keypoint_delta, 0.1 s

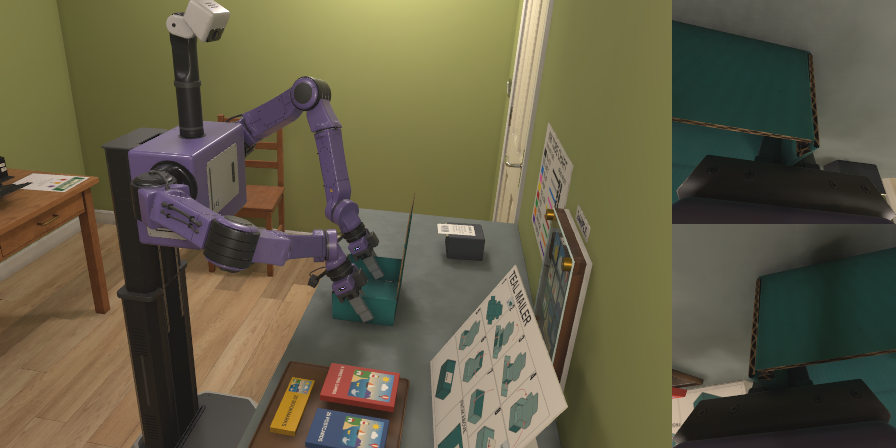R 93 768 1205, 52 85 -11, 20 0 98, 13. L 136 766 1421, 52 85 -10, 19 0 98, 14. Base. Camera 795, 1 40 92, 100 -2 0

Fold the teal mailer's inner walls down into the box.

R500506500503499505501499496 L502520502499500494500500503 B500500500
